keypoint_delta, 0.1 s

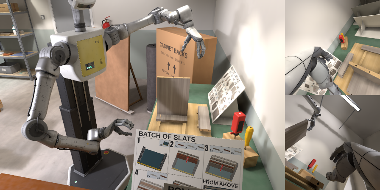R -89 685 925, 96 21 -21, 20 -98 -5, 41, tips 14 22 134, 25 80 135, 6 79 135, -11 81 132. L 283 336 1208, -15 99 9, -75 -17 64, 104, tips 9 10 133, 25 -112 135, 7 -113 136, -11 -114 132. Base. Camera 1509, -1 45 89, 100 3 0

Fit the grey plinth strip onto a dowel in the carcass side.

R503505500t500500499i500500500m500501500r500500500 L499505496499500498501500500t500500500i499500500m500500500r500500500 B500500500
